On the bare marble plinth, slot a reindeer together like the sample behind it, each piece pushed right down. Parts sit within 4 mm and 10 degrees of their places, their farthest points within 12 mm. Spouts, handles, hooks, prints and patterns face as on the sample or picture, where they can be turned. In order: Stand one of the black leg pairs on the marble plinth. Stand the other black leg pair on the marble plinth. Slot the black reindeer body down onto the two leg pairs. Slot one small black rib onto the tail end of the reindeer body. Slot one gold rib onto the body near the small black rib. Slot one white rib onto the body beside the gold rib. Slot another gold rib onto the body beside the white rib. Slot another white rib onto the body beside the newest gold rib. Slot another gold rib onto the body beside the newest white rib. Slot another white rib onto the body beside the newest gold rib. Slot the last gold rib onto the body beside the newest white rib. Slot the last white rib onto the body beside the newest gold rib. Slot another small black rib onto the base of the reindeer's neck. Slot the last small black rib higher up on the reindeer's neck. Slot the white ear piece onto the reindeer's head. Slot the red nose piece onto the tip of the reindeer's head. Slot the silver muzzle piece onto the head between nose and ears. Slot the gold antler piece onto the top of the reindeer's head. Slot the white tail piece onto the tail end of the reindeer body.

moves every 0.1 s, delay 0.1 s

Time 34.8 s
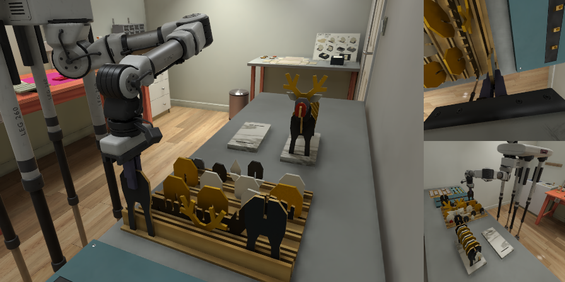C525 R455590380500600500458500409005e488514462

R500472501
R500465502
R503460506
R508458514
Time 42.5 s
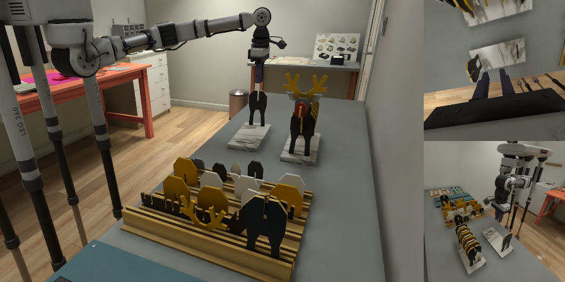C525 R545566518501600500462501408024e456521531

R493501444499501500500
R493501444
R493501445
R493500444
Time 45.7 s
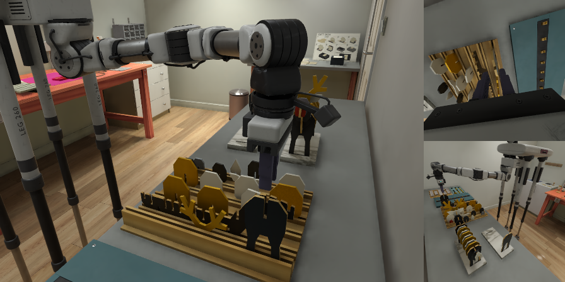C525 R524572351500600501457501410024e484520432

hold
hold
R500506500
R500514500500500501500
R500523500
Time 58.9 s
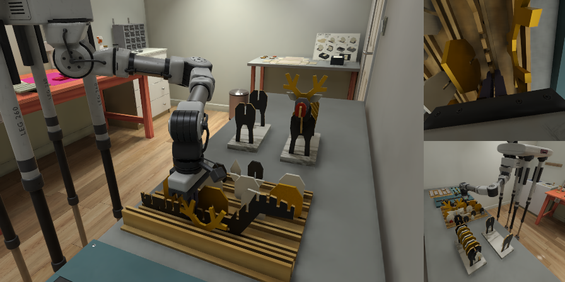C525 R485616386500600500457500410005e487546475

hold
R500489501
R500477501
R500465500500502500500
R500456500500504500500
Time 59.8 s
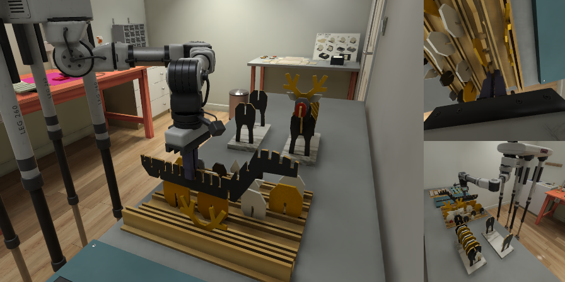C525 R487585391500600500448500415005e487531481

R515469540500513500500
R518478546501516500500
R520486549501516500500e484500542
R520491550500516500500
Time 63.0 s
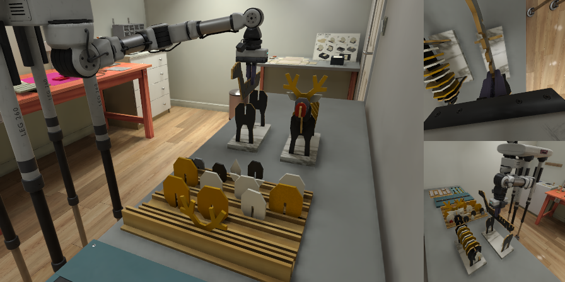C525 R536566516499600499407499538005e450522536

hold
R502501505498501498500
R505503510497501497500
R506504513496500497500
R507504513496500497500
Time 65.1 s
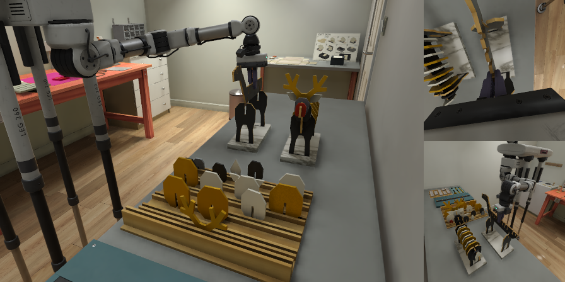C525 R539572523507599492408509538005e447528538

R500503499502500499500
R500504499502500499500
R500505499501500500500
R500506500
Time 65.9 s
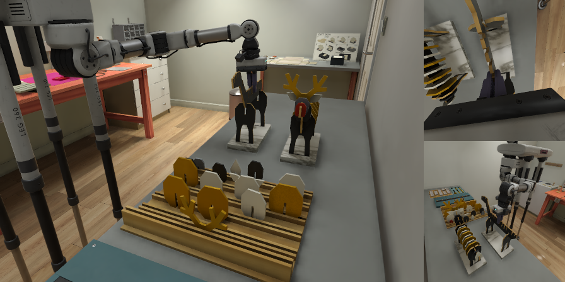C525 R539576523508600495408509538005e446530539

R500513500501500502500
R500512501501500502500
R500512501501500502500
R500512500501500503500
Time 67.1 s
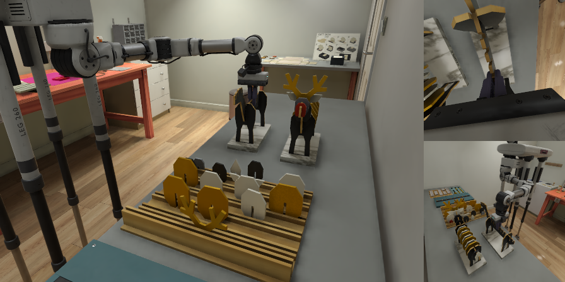C525 R539590523501600499408501539005e450534537

R500505500
R500503500
hold
hold
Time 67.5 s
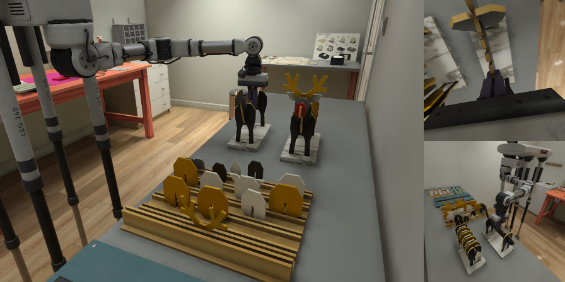C525 R539590523501600499408501539005e450534537

R499503500499500500510
R500503500499500501508
R500503500
hold
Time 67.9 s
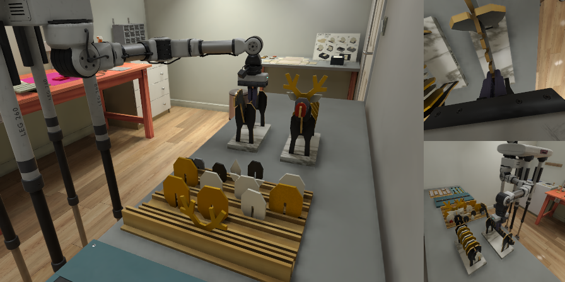C525 R539590523501600499408501539005e450534536

hold
hold
R500496500
R500493500
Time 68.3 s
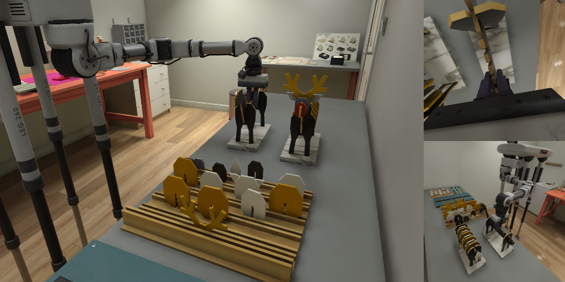C525 R539590523500600498408501539013e450534536

R500487500
R499479500
R499471492e499490500
R497464478501501499500
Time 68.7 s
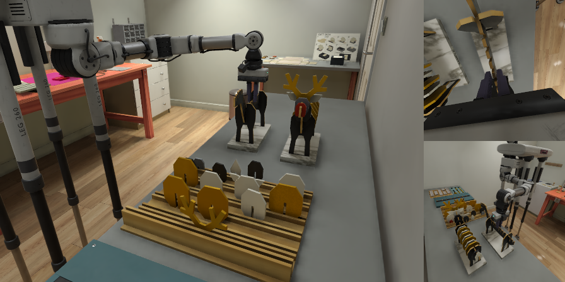C525 R539581522500600498408501539013e450530536

R496462465501502499540
R495464459501502500540
R495466457501501500540
R495467456501501500540
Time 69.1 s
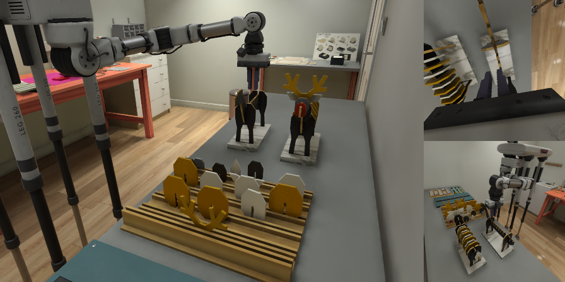C525 R537566505501600500409501541018e453522534

R495468455501502500540e510471487
R495472452501502500529e510470485
R494480450500502500500e513480484
R494489447500502500500
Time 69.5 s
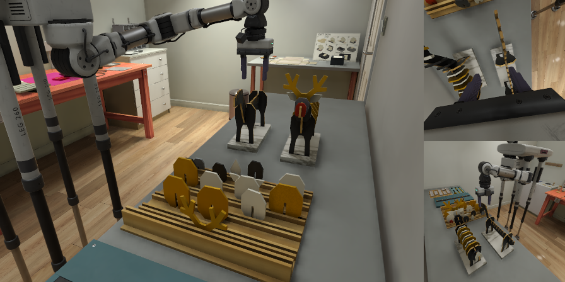C525 R535554484502600502410501543062e458512528

R494500446500502500500
R494510447501502500500
R495519449501502499500
R495526452500502499500
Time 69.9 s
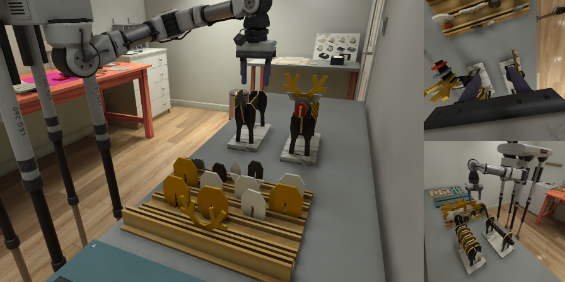C525 R533557461503600504411501546062e466511520

R495532455500502500500
R496535458501502500500
R497540462501502499500
R498544468500502499500
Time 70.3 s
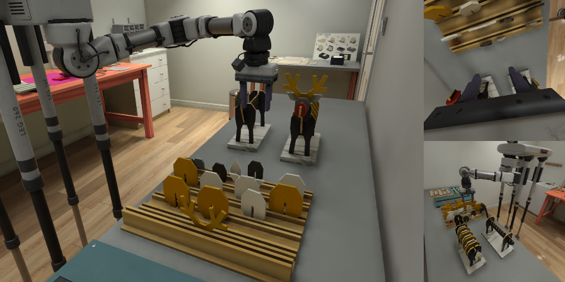C525 R531572443503600505413501549062e474517511

R499547476
R500548483500501500500
R500544490
R501537497500501499500
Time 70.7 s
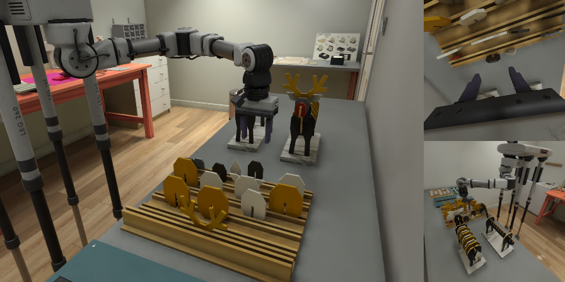C525 R531593434503600505413500550062e478527506

R501527500
R501517501
R501509501
hold
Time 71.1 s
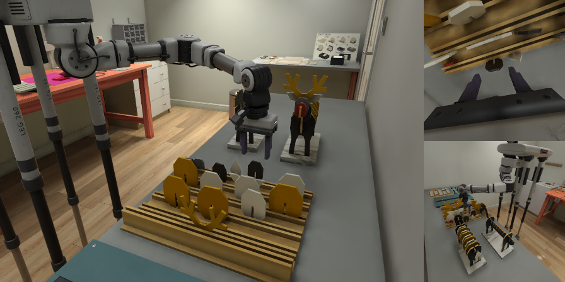C525 R531601435504600505414501551062e478531505

R500500500
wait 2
R501506501498501502500
R501513501495502504500
R501519501
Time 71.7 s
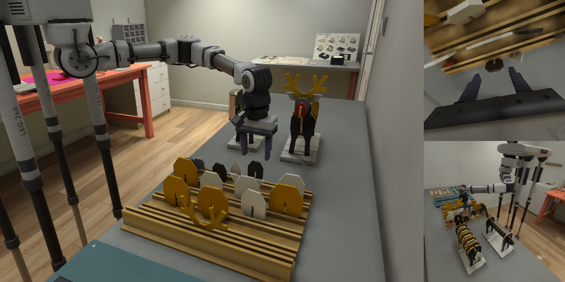C525 R531603435502600503414501551062e478534506

R501522501e499516500
R500522500
R500520500
R500514500
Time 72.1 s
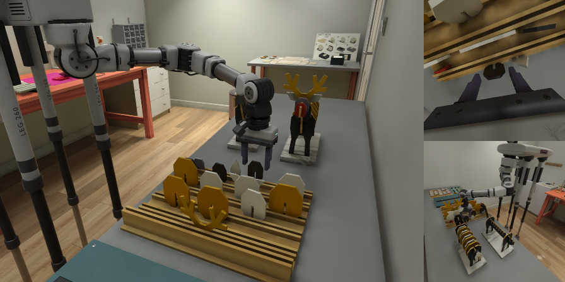C525 R531612435501600500415500552062e478540506

R501508500
R500504500
hold
hold
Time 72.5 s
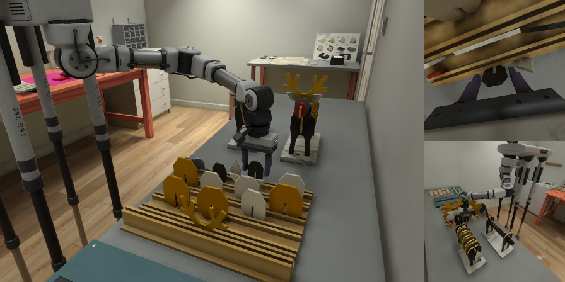C525 R532616435501600500415500552062e478541505

R500500500500500500460
R500500500500500500460
R500500500500500500460
hold
R500500500500500500460
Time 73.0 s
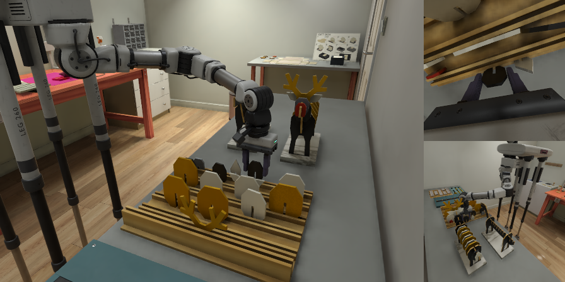C525 R532616435501600500415500552049e478541505

R500500500500500500490
R500500500500500500490
R500500500500500500490
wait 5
R500489500
R500477500
R500465500
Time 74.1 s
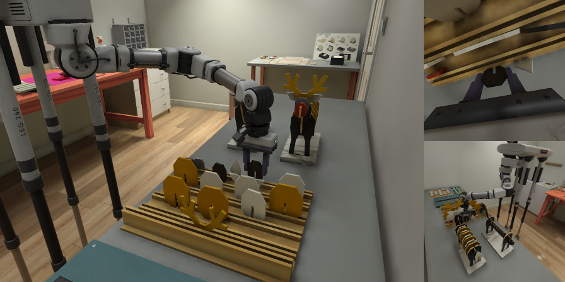C525 R532613435501600500415501552048e478538506

R500457500
R499451500
R499447500500499501500
R499446501
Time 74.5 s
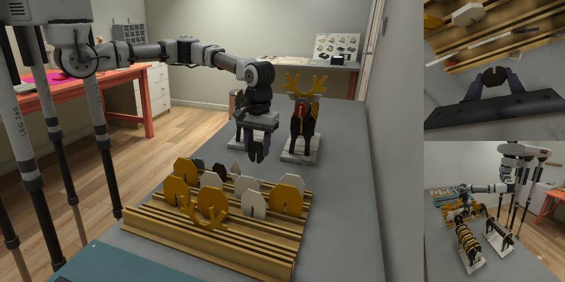C525 R531593435501600500415501552048e477527507

R500447504
R502450512
R504454522500499500500
R506464535
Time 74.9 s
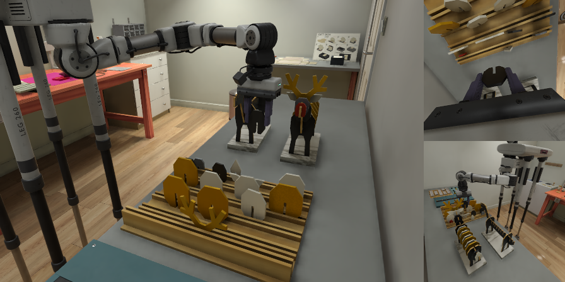C525 R532571439500600500414500551048e475516509

R507475545500498500500e484494522
R509487550
R509496552500498500500
R509500553500498500500
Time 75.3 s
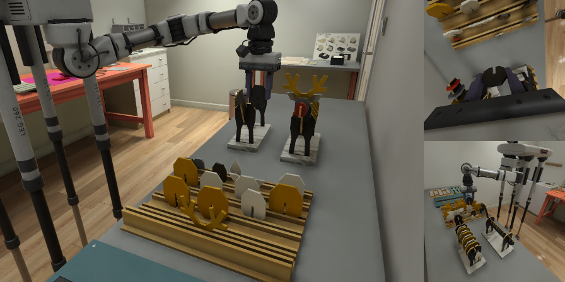C525 R535561458500600500413501549048e467515519

R510501553501498500500
R510502553501498500500
R509502553500498500500
R509502554500498500500
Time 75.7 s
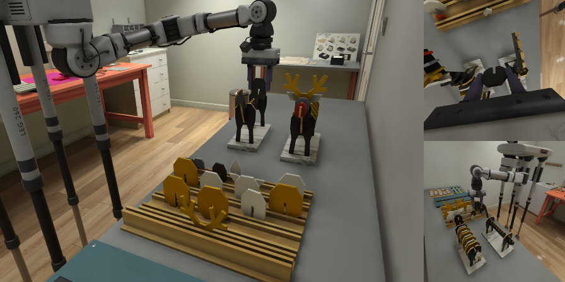C525 R539562482500600500411500546048e460516526

R509502553500497500500
R510502553
R510501553501498500500
R509501553501498500500
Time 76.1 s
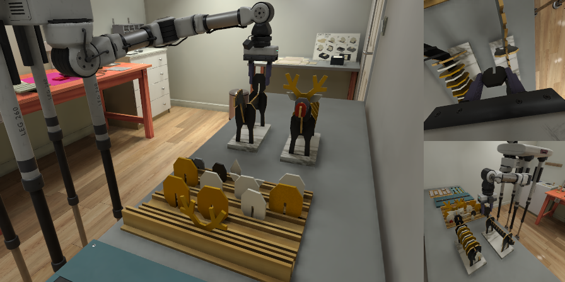C525 R543562505500600499410500543048e457517530

R509501553500498499500
R509501553500498499500
R510502553501497500500
R510503551
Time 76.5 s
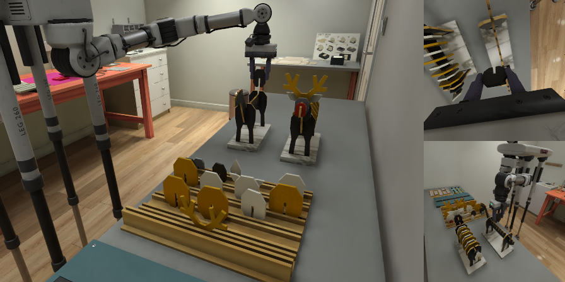C525 R546563529500600499409501540048e458517529

R509506548501498500500
R507511540
R506516529
R504517516
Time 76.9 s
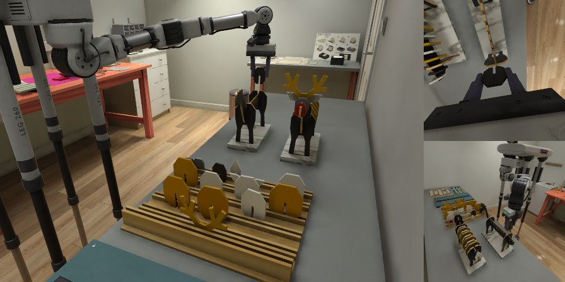C525 R549566548500600500407500538048e464520524

R502515506500499500500
R501510501
R501506500
R500504500
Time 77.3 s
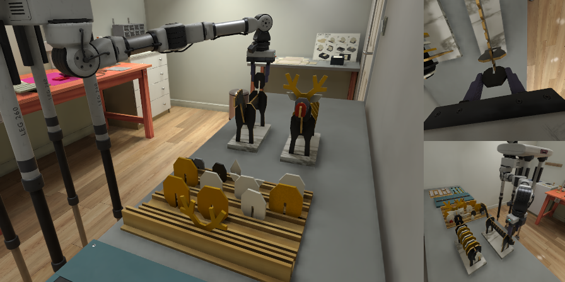C525 R550572551500600500407500537048e465522523

R500504500
R500504500
R500503499
hold
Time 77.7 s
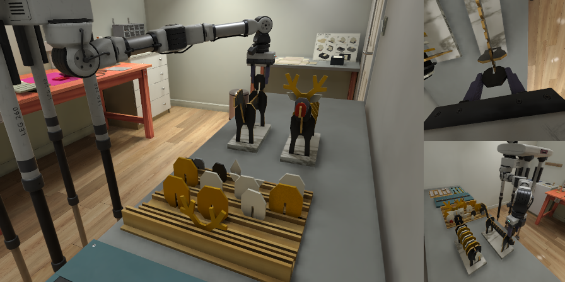C525 R550574551500600500407500537048e465523523

hold
hold
R500502501
R501505501500499499500
R501507500
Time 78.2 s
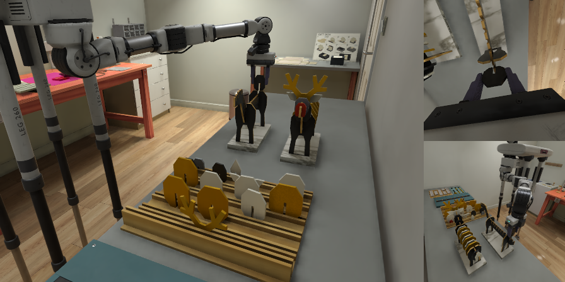C525 R550574551500600500407500537048e464523524

R500509500
R500513500
R500518500
R500525500
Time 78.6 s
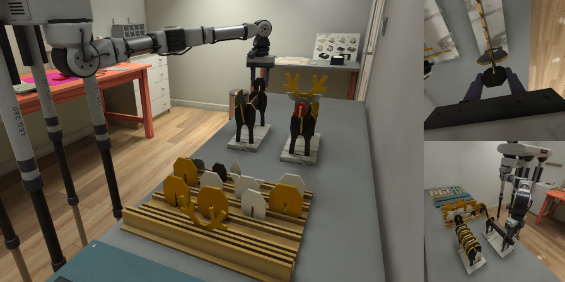C525 R550577551502600500407501537048e464525525

R500528500
R500526500
R500523500
R500522500
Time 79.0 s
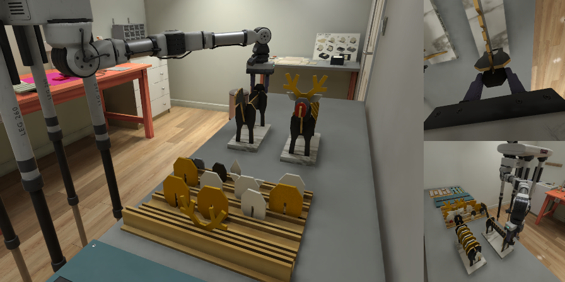C525 R551585551501600500407501537048e464529525

R500524499
R500528500
R500531500
R500530499
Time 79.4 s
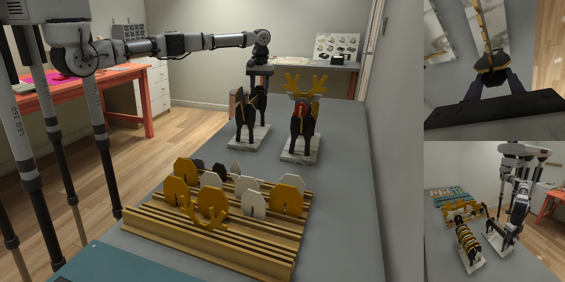C525 R551585551502600500407502536048e464529525

R500529499
R500528499
hold
hold
R500513498
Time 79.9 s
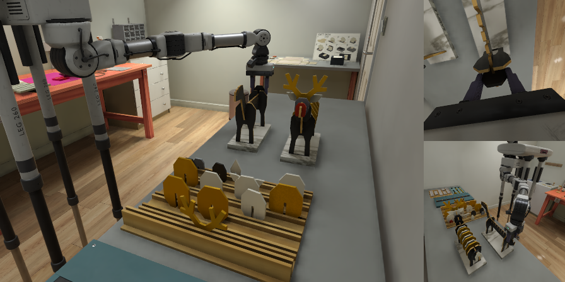C525 R551585551502600500407502536048e464529525

R500501498499500502500
R500498499497500502500
R499497500496500501500
R500497501496500501500
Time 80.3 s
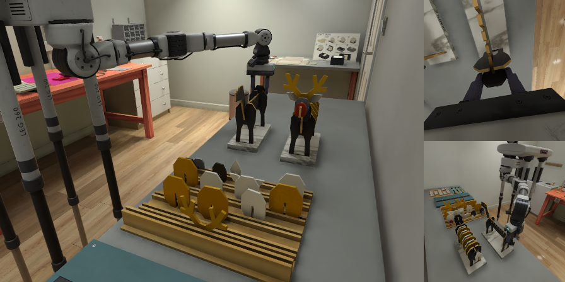C525 R551585551500600497407501536048e465528523

R501499501495500502500
hold
R499501500
R499502501
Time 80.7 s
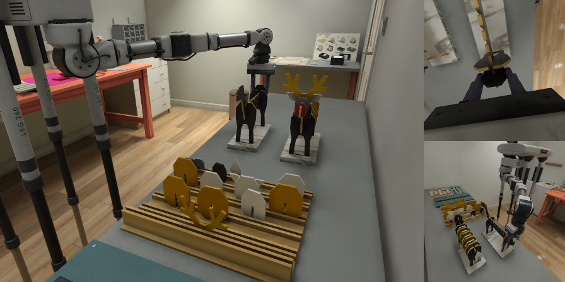C525 R551585551498600493407501536048e469528519

R499505500
R500505500502500500500
R500506500503500499500
R500507500504500498500
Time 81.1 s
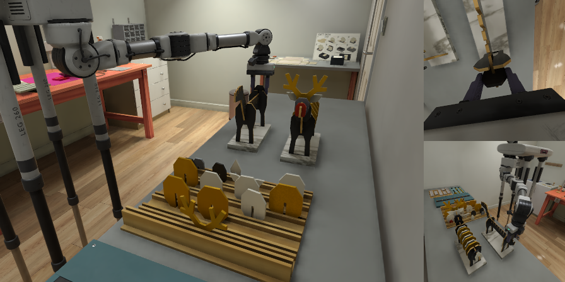C525 R551585551499600495407501536048e467529521

R500509500505500498500
hold
R500510500
hold
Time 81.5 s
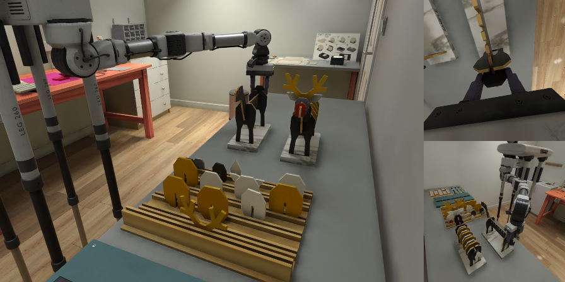C525 R551585551502600499407502536048e464529524

hold
R500506500
R500502500
R500500500500500501500
R500499500499500501500
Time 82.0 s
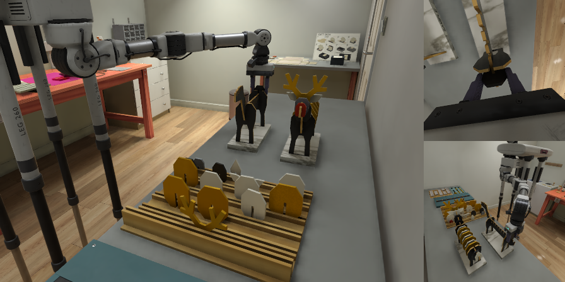C525 R551585551501600499407501536048e464528524

R500499500497500501500
R500499500497500501500
R500500500498500501500
hold
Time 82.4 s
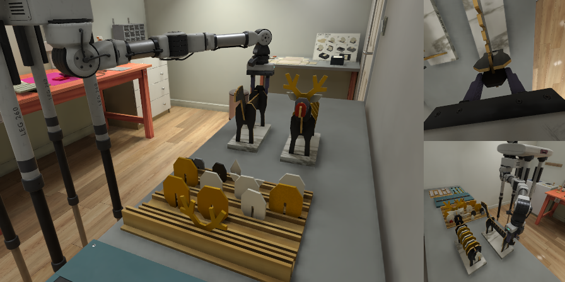C525 R551585551500600496407501536048e466529522

hold
R500499500499500500500
R500500500498500501500
R500503500
